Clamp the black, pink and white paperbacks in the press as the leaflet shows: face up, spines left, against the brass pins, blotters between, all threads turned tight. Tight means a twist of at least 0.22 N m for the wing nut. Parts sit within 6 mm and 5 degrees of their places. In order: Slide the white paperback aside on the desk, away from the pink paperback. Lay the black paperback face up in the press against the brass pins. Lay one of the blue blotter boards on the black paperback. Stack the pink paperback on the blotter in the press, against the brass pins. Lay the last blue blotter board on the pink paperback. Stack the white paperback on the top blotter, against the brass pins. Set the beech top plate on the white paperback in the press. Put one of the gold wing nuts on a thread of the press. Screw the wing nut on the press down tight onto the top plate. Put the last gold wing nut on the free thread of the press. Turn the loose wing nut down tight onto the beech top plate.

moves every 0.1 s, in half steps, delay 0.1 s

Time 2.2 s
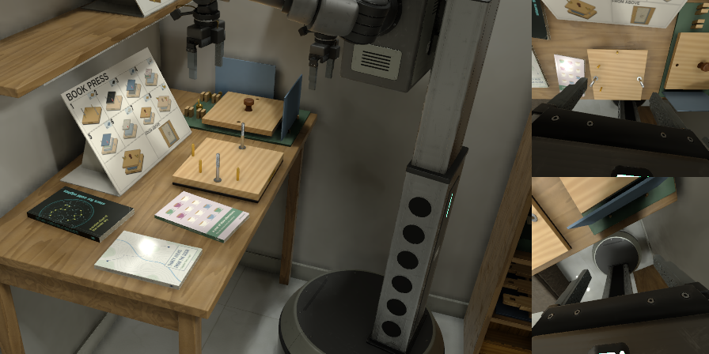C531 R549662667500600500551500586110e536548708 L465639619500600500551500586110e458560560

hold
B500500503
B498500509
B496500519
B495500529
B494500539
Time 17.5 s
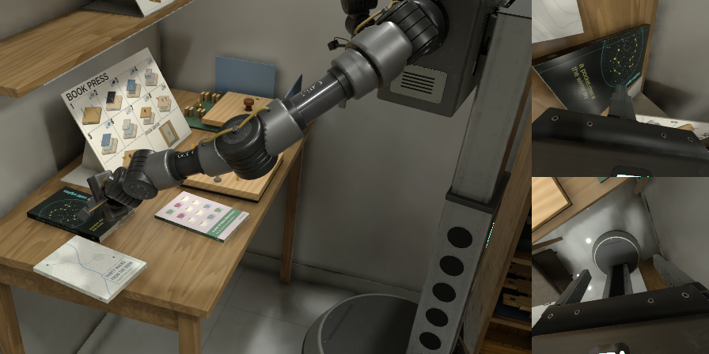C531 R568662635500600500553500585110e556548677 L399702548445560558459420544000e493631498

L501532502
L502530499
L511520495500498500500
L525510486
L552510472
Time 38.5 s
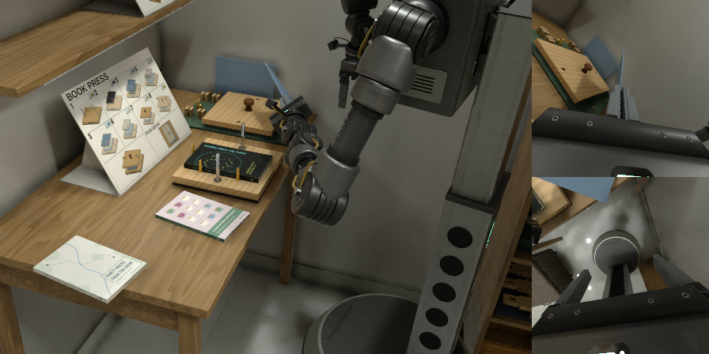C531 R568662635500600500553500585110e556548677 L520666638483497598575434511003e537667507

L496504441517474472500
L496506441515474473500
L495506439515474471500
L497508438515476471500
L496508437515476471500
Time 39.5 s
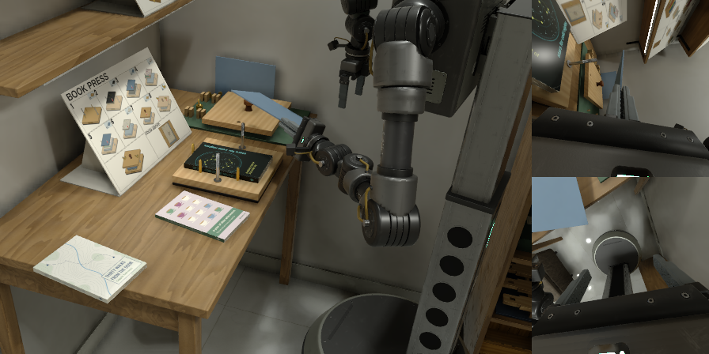C531 R568662635500600500553500585110e556548677 L518670607440494580527405514003e572667490

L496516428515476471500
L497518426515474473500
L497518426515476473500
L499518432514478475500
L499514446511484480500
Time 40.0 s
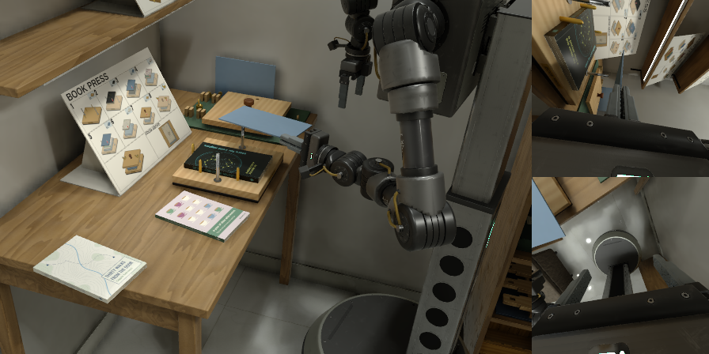C531 R568662635500600500553500585110e556548677 L517674589425502566502400505003e586663484

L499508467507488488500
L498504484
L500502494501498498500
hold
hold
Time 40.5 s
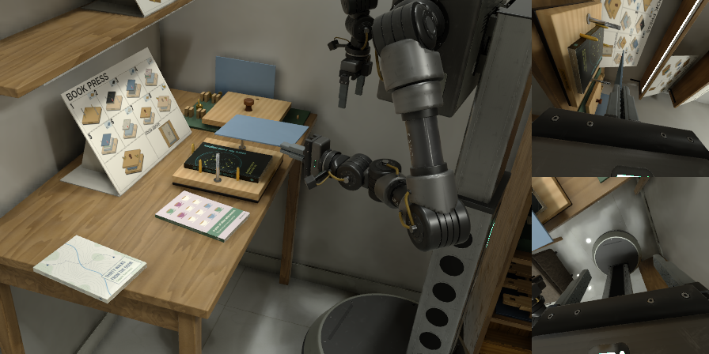C531 R568662635500600500553500585110e556548677 L517675584421505562495400502003e589661482

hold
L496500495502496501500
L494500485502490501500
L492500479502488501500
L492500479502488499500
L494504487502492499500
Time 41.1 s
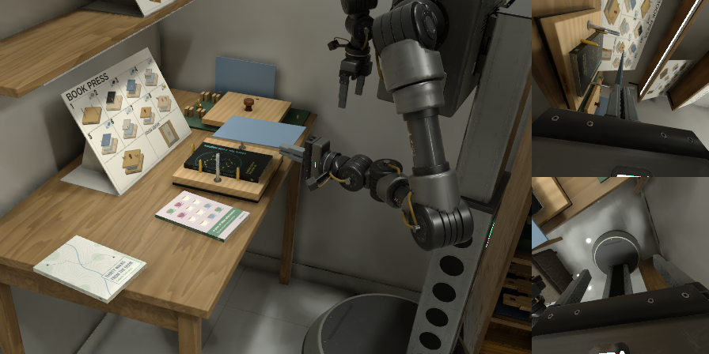C531 R568662635500600500553500585110e556548677 L516676581418504557496400500003e592661483

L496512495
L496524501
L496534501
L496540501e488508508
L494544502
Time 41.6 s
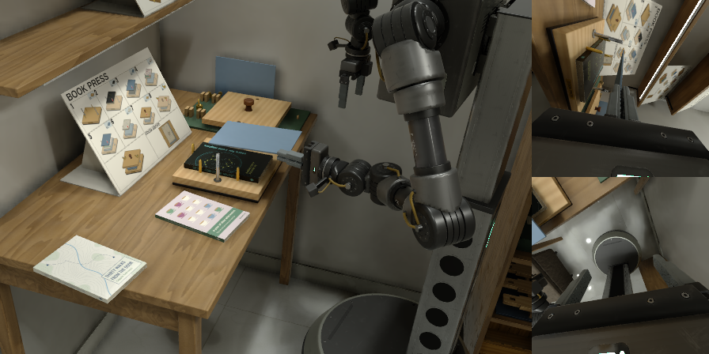C531 R568662635500600500553500585110e556548677 L515681580416504555495400500003e592662485

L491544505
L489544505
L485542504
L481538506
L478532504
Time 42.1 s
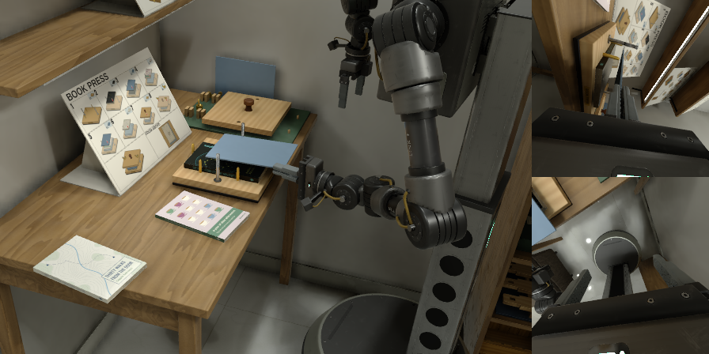C531 R568662635500600500553500585110e556548677 L512692581416504555495400500003e588665489

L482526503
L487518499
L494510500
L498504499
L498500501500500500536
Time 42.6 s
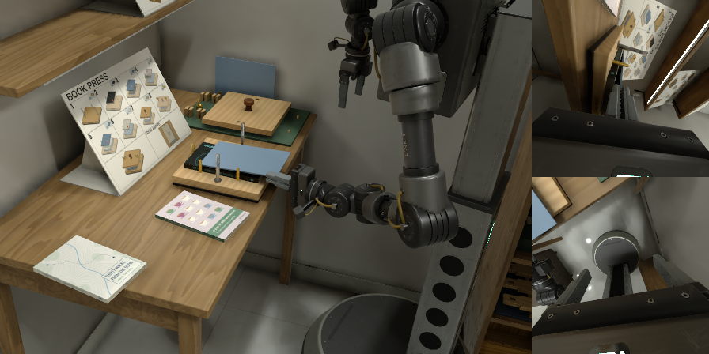C531 R568662635500600500553500585110e556548677 L508697582416504555495400500003e586666491

L500500500
hold
hold
hold
hold
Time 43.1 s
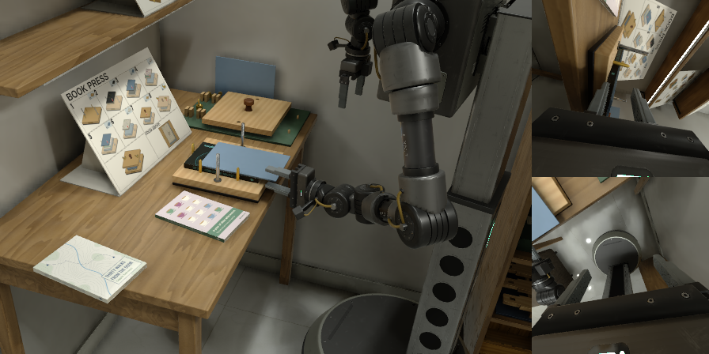C531 R568662635500600500553500585110e556548677 L508697582416504555495400500039e586666491

L502500499
L510500497
L523500491
L544500485
L562500484
L563496501
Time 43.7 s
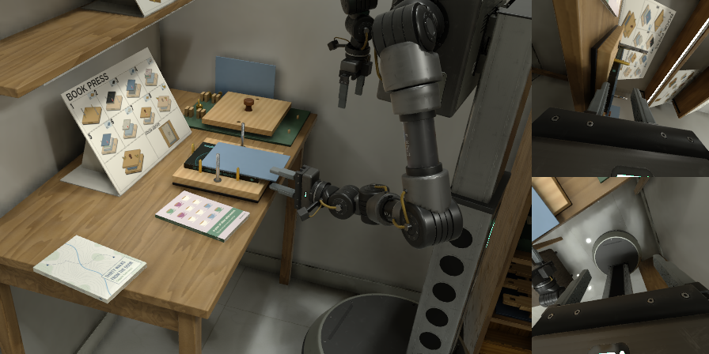C531 R568662635500600500553500585110e556548677 L514697580417504555495400500039e592663488

L555492524
L544490552e523508537
L534488569
L523488574
L513490567
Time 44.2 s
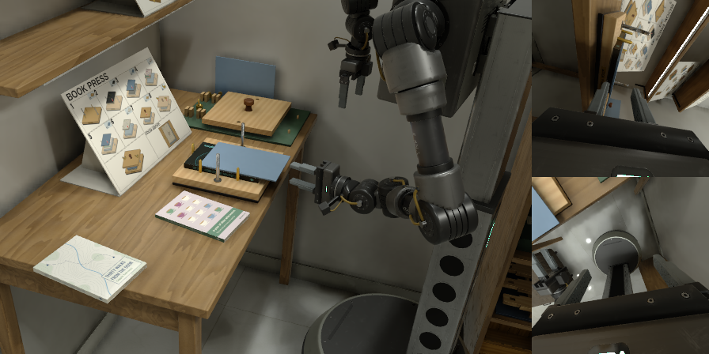C531 R568662635500600500553500585110e556548677 L526695590416504555495400500039e598665497

L494494552
L471496537
L451498526
L438498522
L439500520
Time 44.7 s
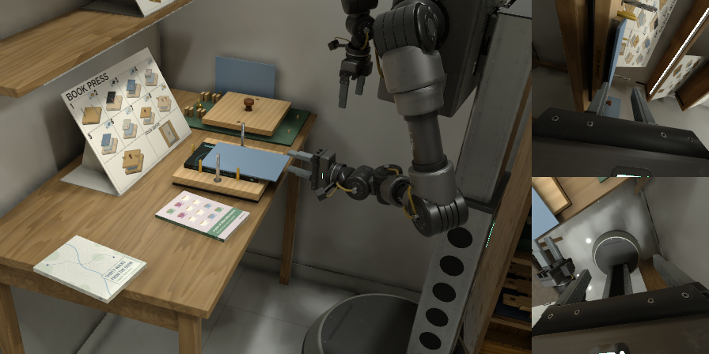C531 R568662635500600500553500585110e556548677 L521694600416504555495400500039e594669506

L448500515
L465500510
L481500506
L492500502
hold
